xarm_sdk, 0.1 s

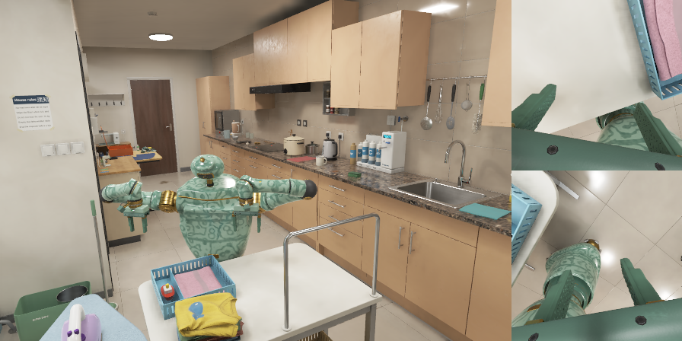R 339 -312 209, -1 0 -100, -13 -99 0, 60. L 343 220 224, 1 -1 -100, -4 -100 1, 100. Base. Camera 1735 454 824, -97 -13 -22, -12 99 -3
right.set_servo_cartesian([339.3, -311.5, 209.0, 179.9, 0.5, -7.4])
right.set_gripper_position(461)
left.set_servo_cartesian([343.2, 219.8, 224.1, 179.4, -0.4, -2.5])
left.set_gripper_position(770)
base.move(0.0, 0.0, 0.0)

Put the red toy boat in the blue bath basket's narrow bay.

right.set_servo_cartesian([339.6, -311.5, 208.9, 179.9, 0.5, -7.4])
left.set_servo_cartesian([342.6, 222.1, 223.4, 180.0, 0.1, -2.2])
